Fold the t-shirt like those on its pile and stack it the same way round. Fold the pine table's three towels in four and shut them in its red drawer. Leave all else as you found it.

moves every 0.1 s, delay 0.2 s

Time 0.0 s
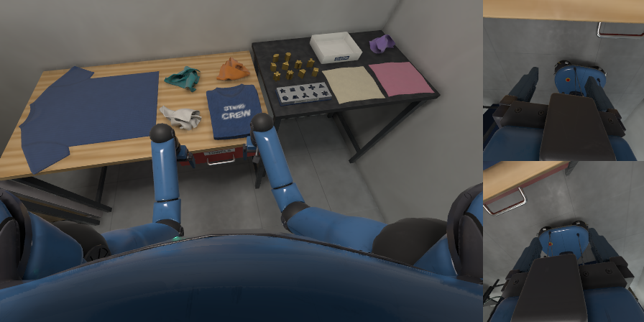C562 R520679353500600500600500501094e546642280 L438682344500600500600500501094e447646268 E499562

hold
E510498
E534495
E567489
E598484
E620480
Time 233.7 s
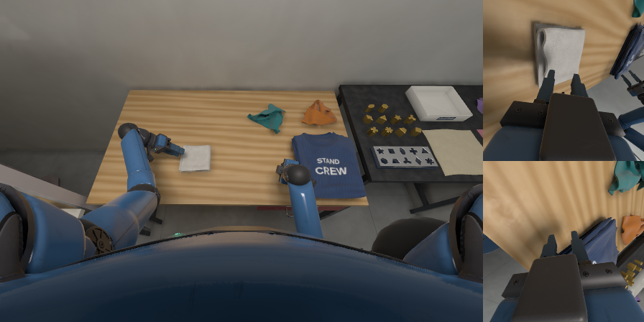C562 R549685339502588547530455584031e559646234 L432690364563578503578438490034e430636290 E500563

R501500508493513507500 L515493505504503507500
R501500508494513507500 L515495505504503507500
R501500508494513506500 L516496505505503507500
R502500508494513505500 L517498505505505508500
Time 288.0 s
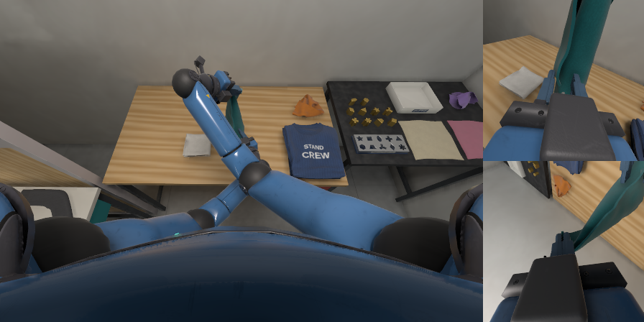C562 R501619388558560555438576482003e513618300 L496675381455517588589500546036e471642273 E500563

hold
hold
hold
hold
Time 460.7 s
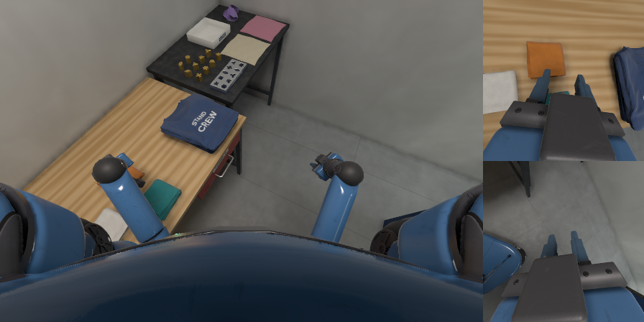C562 R581669340500582558571459558030e551646236 L387658331454577544567497574050e452647245 E500563

R500521500e500521500 L500521500e500521500
R500525500e499520499 L500525500e501520498
R500525500e499520498 L500525500e501520498
R500520500e500520500 L500520500e500520500
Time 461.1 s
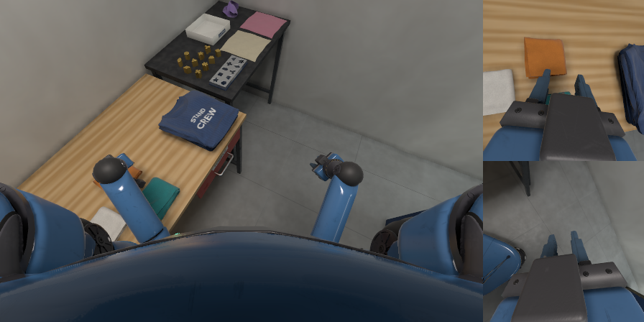C562 R581671340500582558571459558030e551645235 L387660331454577544567497574050e453646244 E500563

R500518500e500520501 L500518500e500520501
R500519500e500520500 L500519500e500520500
R500519500e500520500 L500519500e500520500
R500520500e500520500 L500520500e500520500
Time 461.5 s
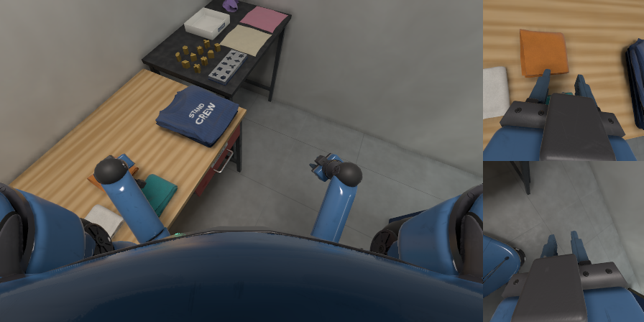C562 R581670340500582558571459558030e551646235 L387659331454577544567497574050e453647244 E500563

R500518500e500520501 L500518500e500520501
R500514500e501520502 L500514500e498520502
R500507500e501513502 L500507500e498513502
hold
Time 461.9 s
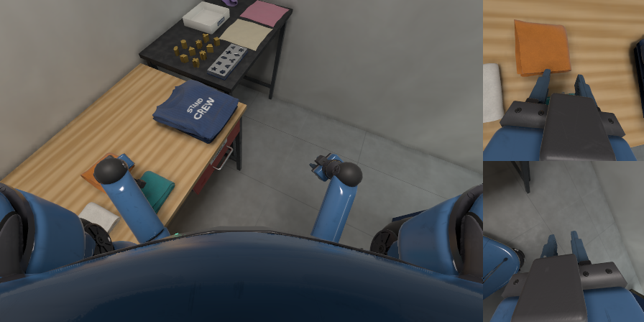C562 R581669340500582558571459558030e551646236 L387658331454577544567497574050e452647244 E500563

hold
hold
hold
R496501500499501502500
R492501501498503504500
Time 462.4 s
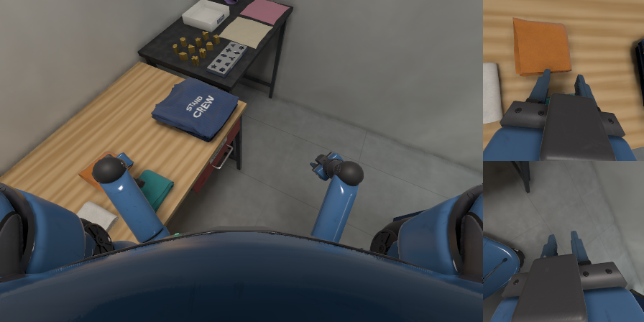C562 R581669340500582558571459558030e551646236 L387658331454577544567497574050e452647245 E500563

R487501502497504507500
R482503502496505510500
R478504503496507512500
R475505503495508513500
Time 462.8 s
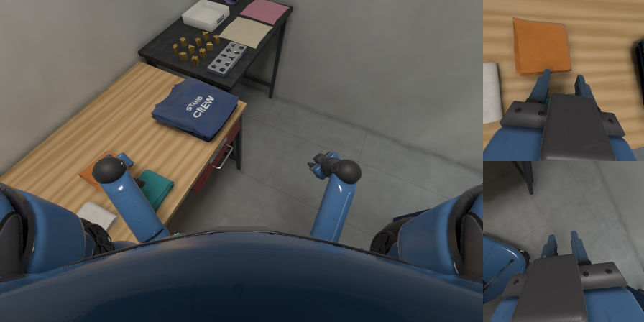C562 R576669340496584555577467555030e553647237 L387658331454577544567497574050e452647245 E500563

R473506504494508514500
R472506504494507514503
R472507504495507513500
R472507505495508514500
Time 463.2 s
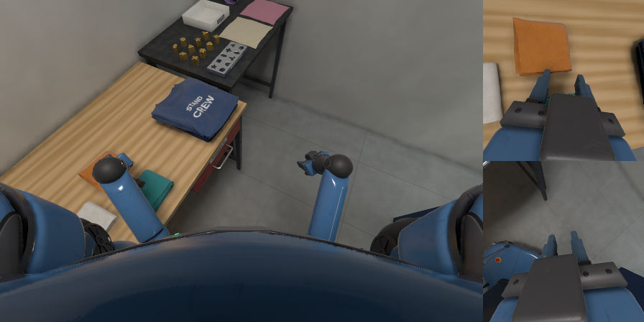C562 R565672342485586549588488547030e555647240 L387658331454577544567497574050e452647245 E500563

R472507505495508514500
R472508505495508514500
R471509506495508514500
R471509506495507514500
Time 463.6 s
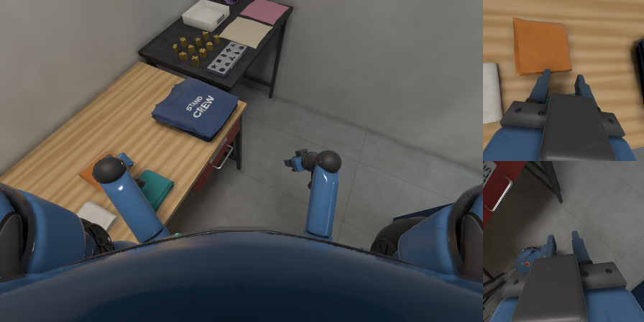C562 R551676344471585544593514534033e556647242 L387658331454577544567497574050e452647245 E500563

R471509506495507514500
R471509506494508513500
R470510506494508513500
R469510507495508514500
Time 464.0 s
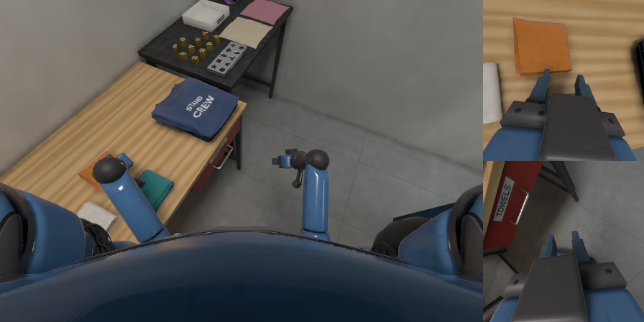C562 R539680347461582542592533522033e557647245 L387658331454577544567497574050e452647245 E500563

R469511508495508514500
R469512508495508514500
R469514508495508514500
R469515508495508514500
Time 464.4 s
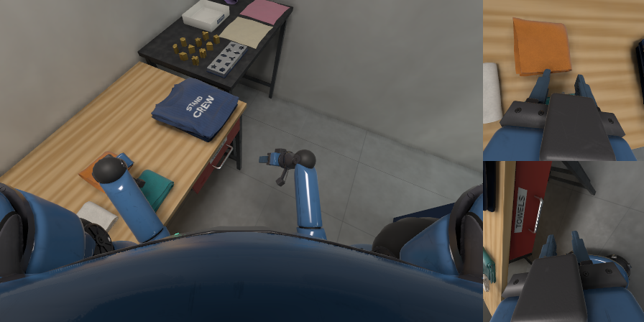C562 R525685350449576541585553507033e557648247 L387658331454577544567497574050e452647245 E500563

R469516509495508513500
R468517510495508513500
R467518510495508514500
R468518510496507514500
